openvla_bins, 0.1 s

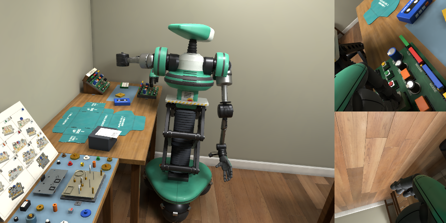R 373 426 1807, -39 36 -85, 55 83 10, 96, tips 15 -12 123, 21 106 124, 4 106 125, -13 107 122, -28 104 102. L -128 -210 2126, -8 90 42, 6 -42 91, 0, tips 15 -43 124, 24 -50 126, 6 -51 124, -10 -40 60, -21 -40 54. Base. Camera 1546, 7 -91 -41

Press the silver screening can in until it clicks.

128 128 128 128 128 128 255 128 128 128 128 128 128 128 128 128 128 128 128 128 128 128 128 122 125 128 128 128 0 128 128 128 128 128 128 128 128 128 128 128 128 128 128 127 128 128 128
